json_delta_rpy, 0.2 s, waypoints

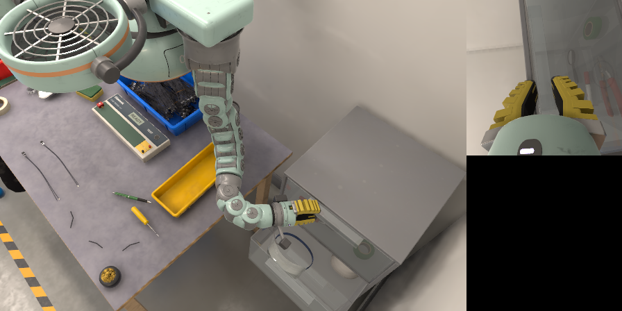R 612 29 185, 59 80 -10, 0 -12 -99, 22. Camera 757 -440 1087, -41 40 -82, 71 71 0

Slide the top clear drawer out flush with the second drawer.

{"arm": {"position": {"x": 0.7, "y": -5.0, "z": -1.0}, "rotation": {"roll": -0.2, "pitch": -0.1, "yaw": 0.0}, "grip": 0.17}}
